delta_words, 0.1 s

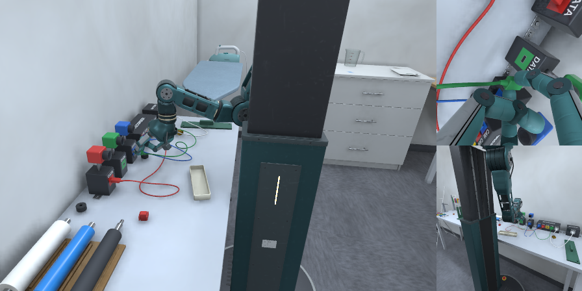R -249 505 944, -64 77 4, -76 -64 12, 24, tips 0 29 106, 14 8 152, -14 8 152. Base. Camera 596, 2 45 89, 100 -4 0

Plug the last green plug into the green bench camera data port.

R left 3 down 3 away 1 tipright 1 close 15t500500500i481490488m518489488 B500500500
